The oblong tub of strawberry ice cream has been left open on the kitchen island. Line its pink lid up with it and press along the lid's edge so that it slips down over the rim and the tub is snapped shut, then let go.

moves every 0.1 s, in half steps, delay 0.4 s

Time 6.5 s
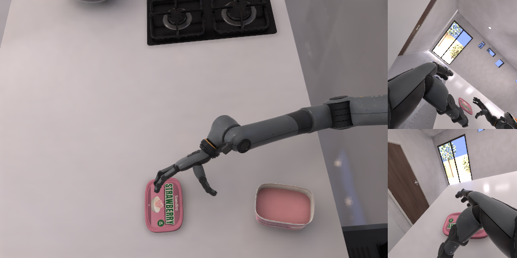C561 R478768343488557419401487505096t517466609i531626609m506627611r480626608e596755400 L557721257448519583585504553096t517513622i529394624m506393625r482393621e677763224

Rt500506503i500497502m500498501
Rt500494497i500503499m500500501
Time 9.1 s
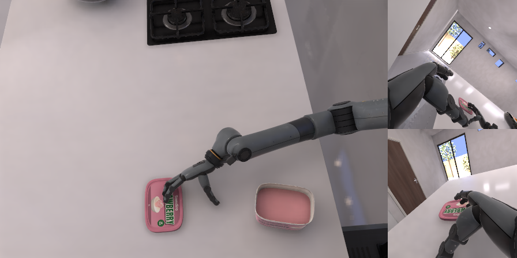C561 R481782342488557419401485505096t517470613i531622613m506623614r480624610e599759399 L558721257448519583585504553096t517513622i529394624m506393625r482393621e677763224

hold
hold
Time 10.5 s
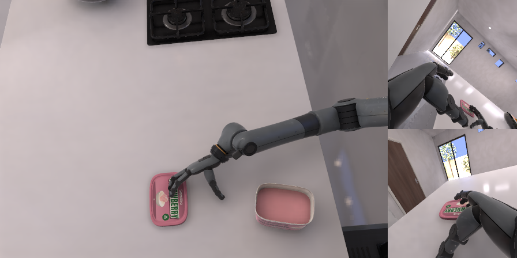C561 R487782349487557419401485504096t517470613i531622613m506623614r480625610e606761405 L557721257448519583585504553096t517513622i529394624m506393625r482393621e677763224

R501506501
hold
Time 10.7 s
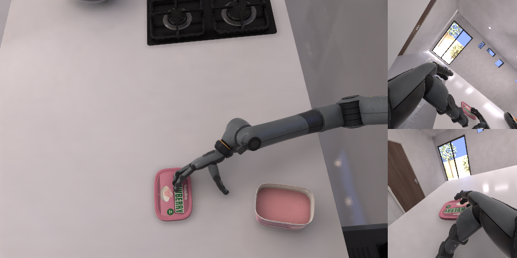C561 R490782352487557419401485504096t517470613i531622613m506623614r480625609e608761406 L557721257448519583585504553096t517513622i529394624m506393625r482393621e676763224

R501494501r500496502
R500476500
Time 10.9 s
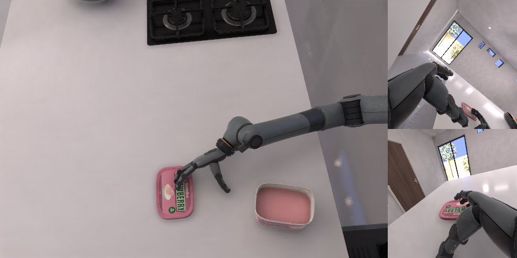C561 R490782352488557419401485504096t517470613i531622613m506623614r480624610e608761406 L557721257448519583585504553096t517513622i529394624m506393625r482393621e677763224

R490464499511500494500r500497502
R475464497527502493500r500501500
R465472495540504492500r500503499
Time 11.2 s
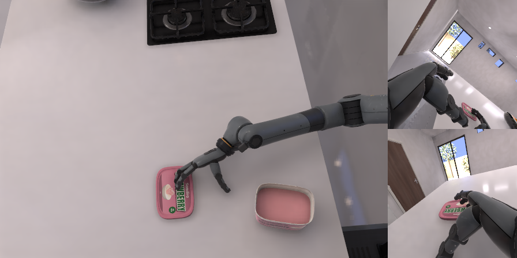C561 R490782352488557419401485504096t517470613i531622613m506623614r480623610e609761407 L557721257448519583585504553096t517513622i529394624m506393625r482393621e677763224

R460484497545504492500
R458492497547504493500
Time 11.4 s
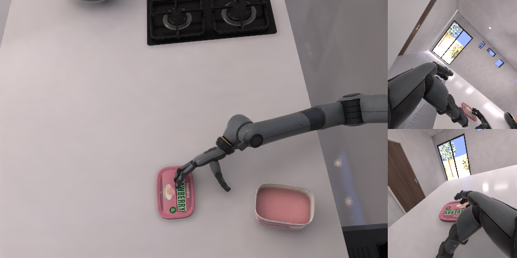C561 R488777353489562423401488504096t517470613i531622613m506623614r481620612e607760407 L557721257448519583585504553096t517513622i529394624m506393625r482393621e677763224

R458498497548504492500
R458502497548504492500
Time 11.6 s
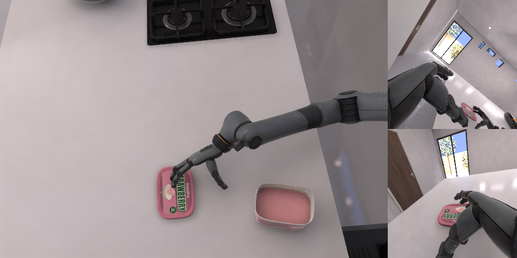C561 R484775352490574433401490504096t517470613i531622613m506623614r480622611e602756407 L557721257448519583585504553096t517513622i529394624m506393625r482393621e677763224

R458508497547504493500
R458514494547504493500
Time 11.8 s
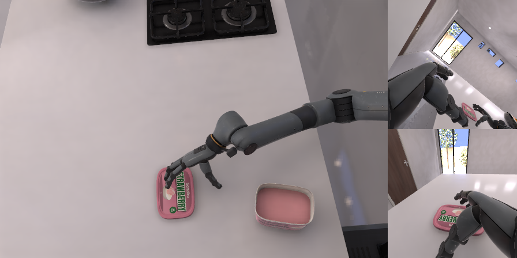C561 R481775353491582444400492503096t517470613i531622613m506623614r480623611e596751405 L557721257448519583585504553096t517513622i529394624m506393625r482393621e677763224

R460516494545504492500
R468514495538502493500
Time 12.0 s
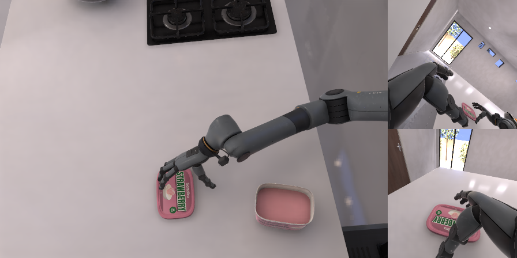C561 R475776353494593464400496504096t517470613i531622613m506623614r480623611e589747401 L557721257448519583585504553096t517513622i529394624m506393625r482393621e677763224

R476510496528502497500
R487506498517500500500
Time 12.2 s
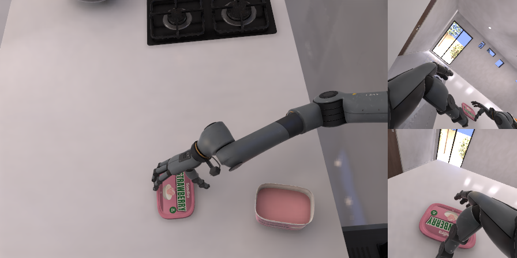C561 R472777353496597476400497505096t517470613i531622613m506623614r480623611e583742395 L557721257448519583585504553096t517513622i529394624m506393625r482393621e677763224

R496502499507500499500
hold
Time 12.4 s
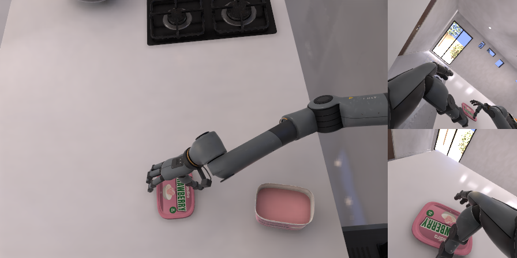C561 R468778353499600491400500505096t517470613i531622613m506623614r480623611e578737388 L557721257448519583585504553096t517513622i529394624m506393625r482393621e677763224

hold
hold
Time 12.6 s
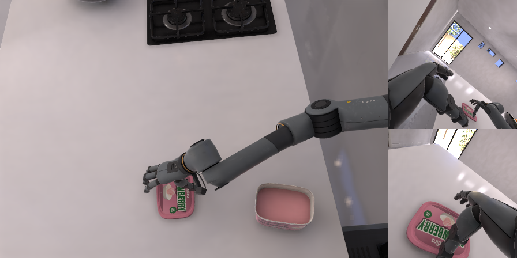C561 R466779353500600498400500506096t517470613i531622613m506623614r480623611e576735385 L557721257448519583585504553096t517513622i529394624m506393625r482393621e677763224

R501502499499498501500
R506506497500498503500
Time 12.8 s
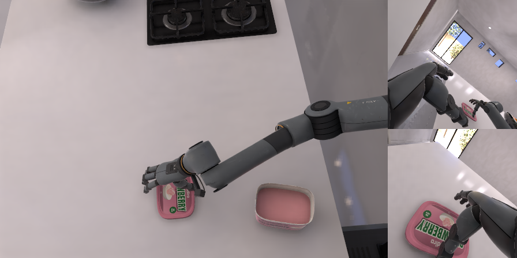C561 R466779353500600499400500506096t517470613i531622613m506623614r480623611e576734384 L557721257448519583585504553096t517513622i529394624m506393625r482393621e677763224

R506510497500498503500
R506512497
R504510496499498501500
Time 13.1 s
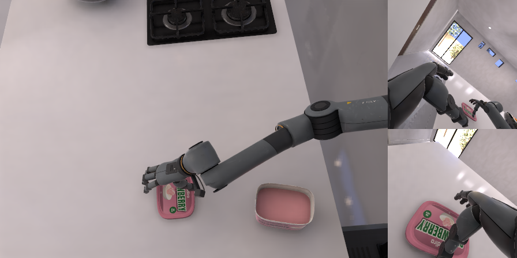C561 R466779353500600498400500505096t517470613i531622613m506623614r480623611e576735384 L557721257448519583585504553096t517513622i529394624m506393625r482393621e677763224

R503510497
R501510499500498500500
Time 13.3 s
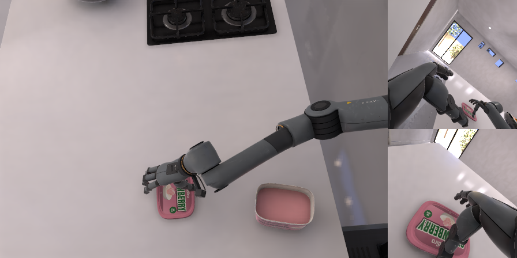C561 R467780353499600499400499505096t517470613i531622613m506623614r480623611e577736385 L557721257448519583585504553096t517513622i529394624m506393625r482393621e677763224

R501512499
R500512500
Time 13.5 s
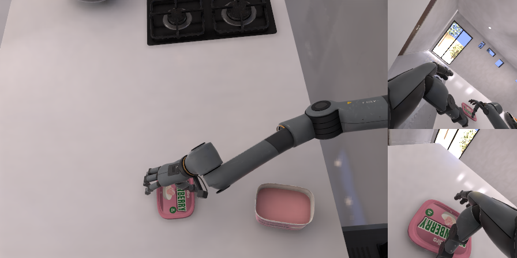C561 R467782352498600498400498504096t517470613i531622613m506623614r480623611e578737385 L557721257448519583585504553096t517513622i529394624m506393625r482393621e677763224

R500512500
R501512499
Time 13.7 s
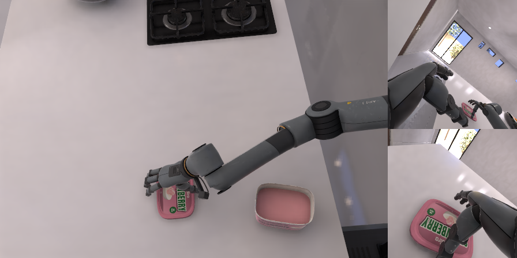C561 R467783352498600498400498503096t517470613i531622613m506623614r480623611e578737385 L557721257448519583585504553096t517513622i529394624m506393625r482393621e677763224

R501512499
R501510501
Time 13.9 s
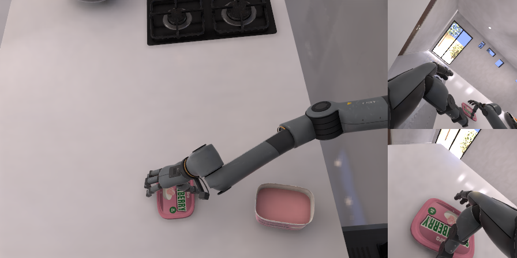C561 R467784352498600498400498503096t517470613i531622613m506623614r480623611e578738385 L557721257448519583585504553096t517513622i529394624m506393625r482393621e677763224

R500510503
R499512501
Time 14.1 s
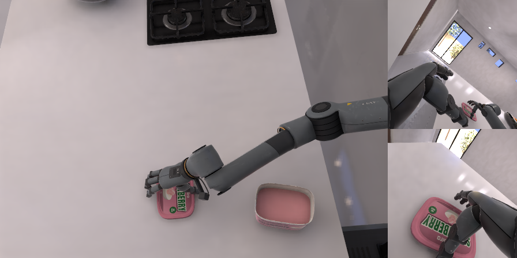C561 R468785352498600498400498503096t517470613i531622613m506623614r480623611e578738384 L557721257448519583585504553096t517513622i529394624m506393625r482393621e677763224

R500510500
R500510500
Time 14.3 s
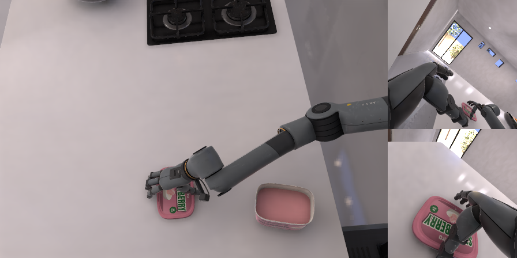C561 R468786352498600498400498503096t517470613i531622613m506623614r480623611e578738384 L557721257448519583585504553096t517513622i529394624m506393625r482393621e677763224

R500514500
R500500500t500501501
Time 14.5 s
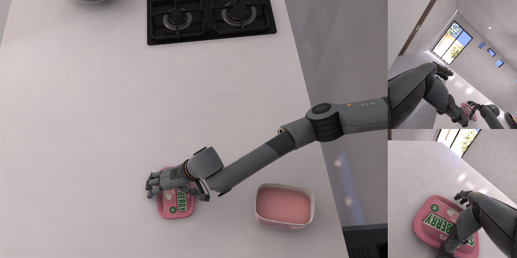C561 R468788352498600498400498503096t517470613i531622613m506623614r480623611e578739384 L557721257448519583585504553096t517513622i529394624m506393625r482393621e677763224

Rm500500501
hold
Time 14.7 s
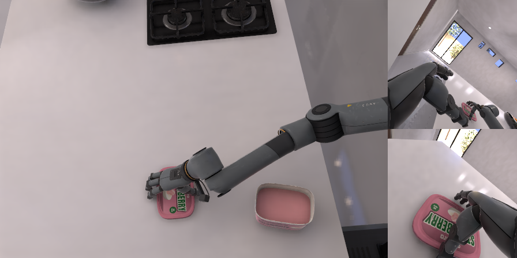C561 R468788352498600498400498503096t517469612i531622613m506623613r480623611e578739383 L557721257448519583585504553096t517513622i529394624m506393625r482393621e677763224

Rt501501501
hold
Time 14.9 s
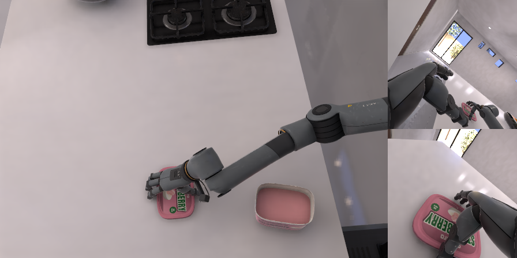C561 R468788352498600498400498503096t516469612i531622613m506624613r480623611e578738383 L558721257448519583585504553096t517513622i529394624m506393625r482393621e677763224

hold
R500498500
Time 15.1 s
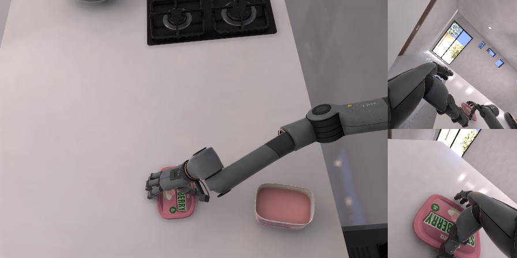C561 R467788352499600498400499503096t516469612i531622613m506624614r480623611e578739383 L557721257448519583585504553096t517513622i529394624m506393625r482393621e677763224

R500494500t500503502i500498502m500497502r500497502
Rt500510505i499492506m500491506r501491506
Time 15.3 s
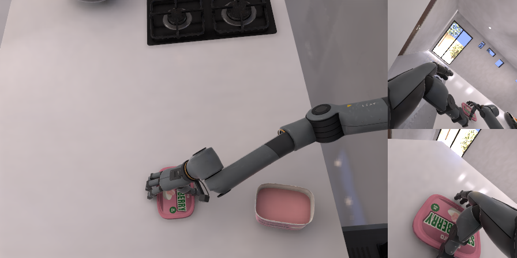C561 R468788352499600498400499503096t517469613i531622613m506624614r480623611e578739384 L557721257448519583585504553096t517513622i529394624m506393625r482393621e677763224

Rt500509505i499494504m500496503r501494504
Rt500504502i500498500m500499499r500495503
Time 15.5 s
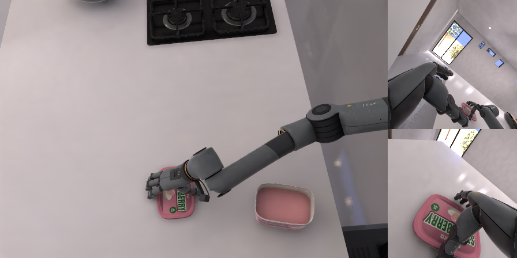C561 R468788352499600498400499503096t517469613i531622613m506624614r480623611e578739384 L557721257448519583585504553096t517513622i529394624m506393625r482393621e677763224

Rt500505503i500499500m500499500r500497502
Rm500499500
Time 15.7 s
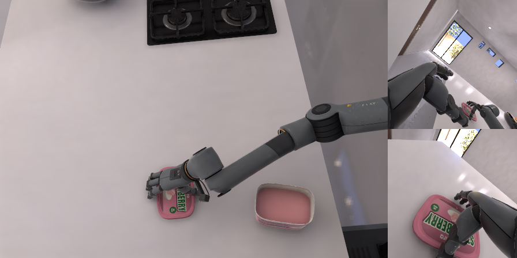C561 R468787352498600498400498503096t517474615i530617617m506619618r481618615e578739384 L557721257448519583585504553096t517513622i529394624m506393625r482393621e677763224

hold
hold
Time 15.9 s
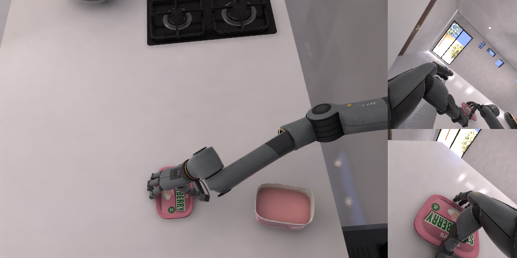C561 R468787352498600498400498503096t517475617i530616617m506619617r481616616e578738384 L557721257448519583585504553096t517513622i529394624m506393625r482393621e677763224

hold
R499504501
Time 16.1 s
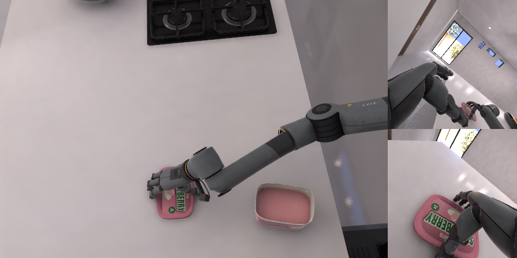C561 R468787352499600498400499503096t517476617i530615617m506618617r481615617e578738384 L557721257448519583585504553096t517513622i529394624m506393625r482393621e677763224

hold
hold
R500506500
hold
hold
Rr500498501
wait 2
R499504501
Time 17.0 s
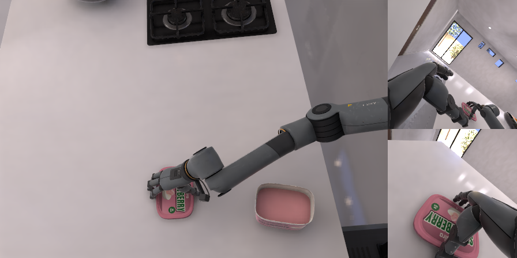C561 R468787352499600498400499503096t517476617i530615618m506618617r481614617e578738384 L557721257448519583585504553096t517513622i529394624m506393625r482393621e677763224

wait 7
R499502501
hold
hold
hold
R500502500
hold
hold
R499500501
R499498501
R500496500
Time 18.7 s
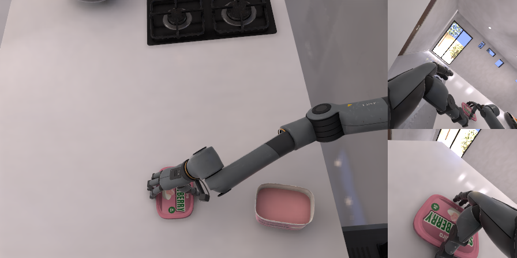C561 R468787352499600498400499503096t517477617i530615618m506618617r481614617e578738384 L557721257448519583585504553096t517513622i529394624m506393625r482393621e677763224

R499492499
R500476500
R504460499501498501500
R518452496501492501500
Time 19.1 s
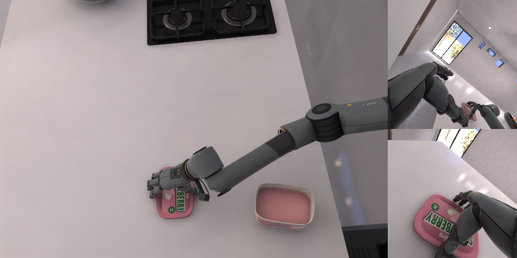C561 R468786352499600498400499503096t517477618i530615618m506618617r481614617e578738384 L557721257448519583585504553096t517513622i529394624m506393625r482393621e677763224

R535448490500482500500
R561442485499470499500
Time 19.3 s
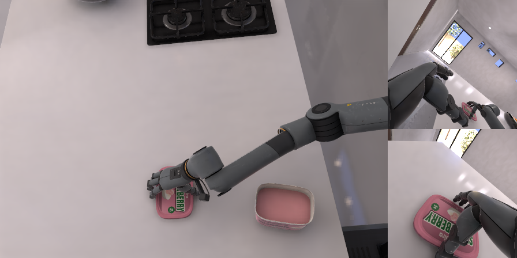C561 R468785352499600498400499503096t517478618i530615618m506618617r481615617e578738385 L557721257448519583585504553096t517513622i529394624m506393625r482393621e677763224

R584438479499460499500
R598434477500454500500
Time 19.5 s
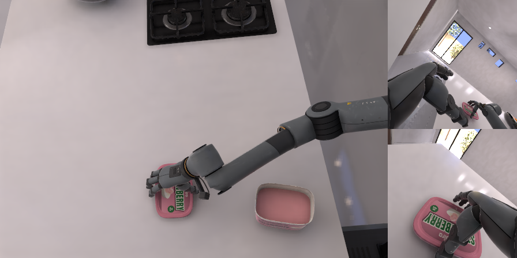C561 R469779352498600499400498501096t517478618i530615618m506618617r481615617e579738388 L557721257448519583585504553096t517513622i529394624m506393625r482393621e677763224

R602434475501450499500e531498565
R602444473500450497500
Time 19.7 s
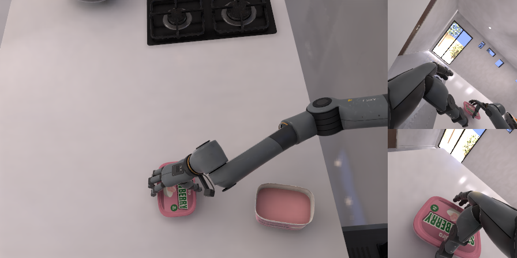C561 R473775351498600499400498494096t517478618i530615618m506618617r481615617e581739394 L557721257448519583585504553096t517513622i529394624m506393625r482393621e677763224

R602456473500450497500
R601470474500450497500
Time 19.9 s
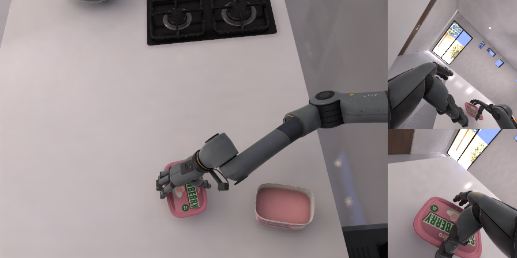C561 R483768348498600498402497478096t517478618i530615618m506618617r481615617e585741401 L557721257448519583585504553096t517513622i529394624m506393625r482393621e676763224

R602482475500450497500
R603492474500450497500
